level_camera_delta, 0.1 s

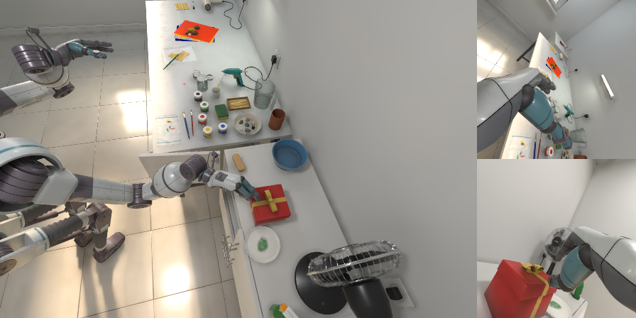R 115 804 316, 74 57 -36, 46 -81 -36, 24, tips 21 27 153, 22 89 155, 9 54 92. L -514 621 880, 97 17 19, 23 -32 -92, 119, tips 21 13 152, 30 -130 154, 6 -130 154. Camera 1776, 7 85 51, 100 -8 0

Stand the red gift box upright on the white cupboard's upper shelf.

R490507496518498484499t500500500i500501500m500500500 L500500500
